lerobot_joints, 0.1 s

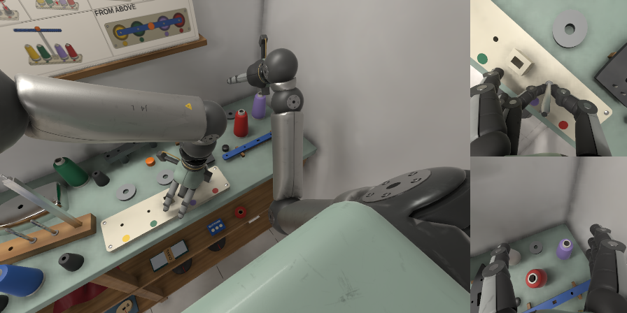R joints 22 4 23 122 -15 -90 98, 622 -436 209, 76 -27 -58, -33 -94 0, 126, tips 0 -75 145, 23 74 147, 0 74 147, -23 74 147. L joints 109 -20 -120 86 -69 14 -41, 462 -95 35, 18 21 -96, 59 -80 -7, 0, tips 0 9 143, 23 -78 145, 0 -8 145, -23 -77 145. Torso joints 668. Base. Camera 118 -43 589, 53 -34 -78, -54 -84 0
{"right_j1.pos": 22.4, "right_j2.pos": 4.4, "right_j3.pos": 23.4, "right_j4.pos": 121.9, "right_j5.pos": -14.8, "right_j6.pos": -90.0, "right_j7.pos": 98.3, "right_grip.pos": 100, "right_thumb_x.pos": 0.0, "right_thumb_y.pos": -75.4, "right_thumb_z.pos": 145.0, "right_index_x.pos": 23.0, "right_index_y.pos": 73.7, "right_index_z.pos": 146.7, "right_middle_x.pos": 0.0, "right_middle_y.pos": 73.7, "right_middle_z.pos": 146.7, "right_ring_x.pos": -23.0, "right_ring_y.pos": 73.7, "right_ring_z.pos": 146.7, "left_j1.pos": 109.3, "left_j2.pos": -20.4, "left_j3.pos": -120.1, "left_j4.pos": 85.8, "left_j5.pos": -69.4, "left_j6.pos": 13.7, "left_j7.pos": -40.7, "left_grip.pos": 0, "left_thumb_x.pos": 0.0, "left_thumb_y.pos": 9.5, "left_thumb_z.pos": 143.3, "left_index_x.pos": 23.0, "left_index_y.pos": -78.0, "left_index_z.pos": 144.9, "left_middle_x.pos": 0.0, "left_middle_y.pos": -7.9, "left_middle_z.pos": 144.9, "left_ring_x.pos": -23.0, "left_ring_y.pos": -77.4, "left_ring_z.pos": 144.8, "t1.pos": 668.5, "forward.pos": 0.0, "left.pos": 0.0, "turn_left.pos": 0.0}

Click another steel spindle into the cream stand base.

{"right_j1.pos": 22.4, "right_j2.pos": 4.4, "right_j3.pos": 23.4, "right_j4.pos": 121.9, "right_j5.pos": -14.8, "right_j6.pos": -90.0, "right_j7.pos": 98.4, "right_grip.pos": 100, "right_thumb_x.pos": 0.0, "right_thumb_y.pos": -75.3, "right_thumb_z.pos": 145.1, "right_index_x.pos": 23.0, "right_index_y.pos": 73.6, "right_index_z.pos": 146.8, "right_middle_x.pos": 0.0, "right_middle_y.pos": 73.6, "right_middle_z.pos": 146.8, "right_ring_x.pos": -23.0, "right_ring_y.pos": 73.6, "right_ring_z.pos": 146.8, "left_j1.pos": 109.5, "left_j2.pos": -20.1, "left_j3.pos": -119.9, "left_j4.pos": 86.3, "left_j5.pos": -69.4, "left_j6.pos": 13.6, "left_j7.pos": -40.5, "left_grip.pos": 0, "left_thumb_x.pos": 0.0, "left_thumb_y.pos": -10.8, "left_thumb_z.pos": 132.0, "left_index_x.pos": 23.0, "left_index_y.pos": -77.2, "left_index_z.pos": 144.7, "left_middle_x.pos": 0.0, "left_middle_y.pos": 24.2, "left_middle_z.pos": 124.7, "left_ring_x.pos": -23.0, "left_ring_y.pos": -77.0, "left_ring_z.pos": 145.2, "t1.pos": 668.5, "forward.pos": 0.0, "left.pos": -0.2, "turn_left.pos": 0.0}
